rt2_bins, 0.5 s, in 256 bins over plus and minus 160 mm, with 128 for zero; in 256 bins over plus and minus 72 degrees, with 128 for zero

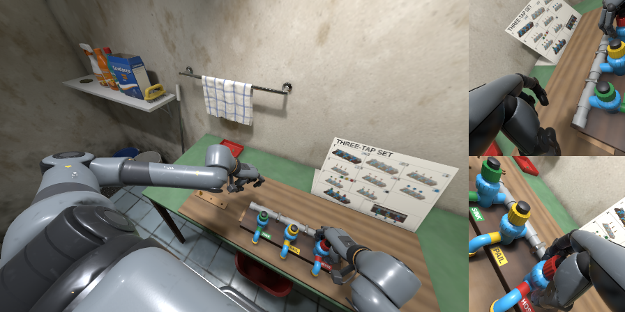R 413 -149 105, 1 -1 -100, 88 48 0, 48, tips 16 14 123, 26 78 125, 6 78 124, -13 41 61. L 461 165 182, 1 0 -100, -81 58 -1, 22, tips 18 -20 108, 26 -73 109, 6 -44 75, -13 -40 66. Base. Camera 121 39 701, 63 35 -69, 48 -88 0

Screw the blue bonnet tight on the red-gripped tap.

0 130 128 128 127 128 216 127 128 128 128 128 129 128 128 128 128 128 128 130 128 128 128 128 128 128 197 128 128 128 128 128 128 128 128 128 128 128 128 128 128 128
